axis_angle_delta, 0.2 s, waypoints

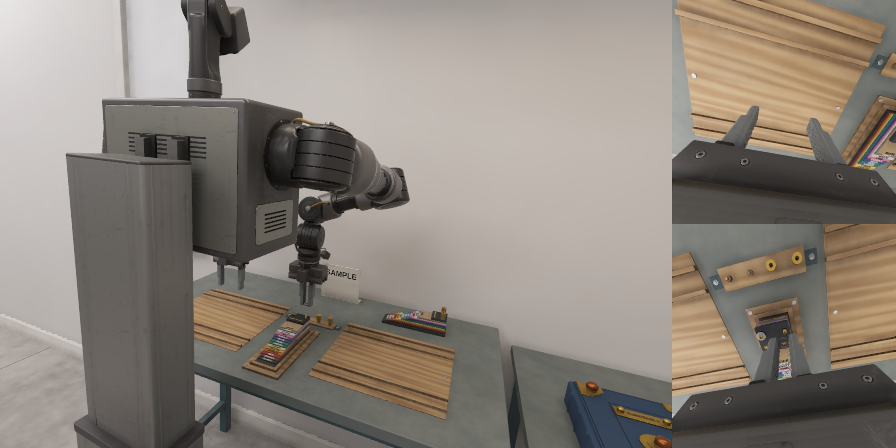R 404 -58 971, 0 0 -100, 6 -100 0, 15. L 380 221 973, 0 0 -100, 6 -100 0, 68. Base. Camera -495 -549 1437, 89 41 -21, 43 -90 7

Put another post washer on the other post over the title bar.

right position: -0.1 -0.1 -0.6; rotation: 0.52 0.19 -0.83 0.6; gripper: 0.7
left position: 0.0 0.0 0.0; rotation: 0.99 0.08 -0.15 0.1
base: 0.0 0.0 0.0
